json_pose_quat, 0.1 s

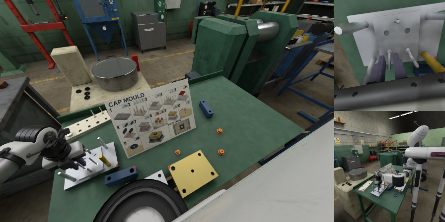R 561 220 85, 0 0 -100, 12 -99 0, 18. Base. Head -26 47. Camera 242 -35 607, 62 -30 -73, -43 -90 0
{"arm": {"position": [0.561, 0.220, 0.085], "rotation": [0.002, -0.998, -0.058, 0.001], "gripper": 0.018}, "base": [0.000, 0.000, 0.000], "head": [-0.448, 0.817]}

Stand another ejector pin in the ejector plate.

{"arm": {"position": [0.561, 0.220, 0.104], "rotation": [0.001, -0.998, -0.058, 0.001]}}
